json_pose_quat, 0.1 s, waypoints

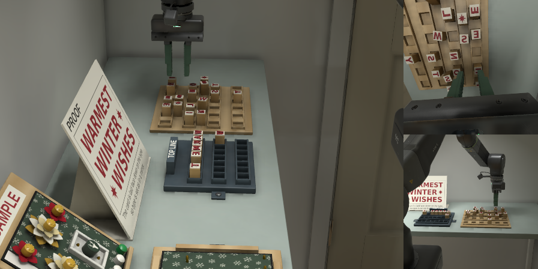R 603 -328 72, 0 0 -100, 100 0 0, 27. Base. Camera 501 1077 597, 3 -90 -44, -100 -4 1
{"arm": {"position": [0.603, -0.328, 0.072], "rotation": [0.002, -0.707, -0.707, -0.001], "gripper": 0.027}, "base": [0.000, 0.000, 0.000]}

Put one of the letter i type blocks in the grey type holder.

{"arm": {"position": [0.619, -0.370, 0.061], "rotation": [-0.001, -0.710, -0.704, -0.001]}}
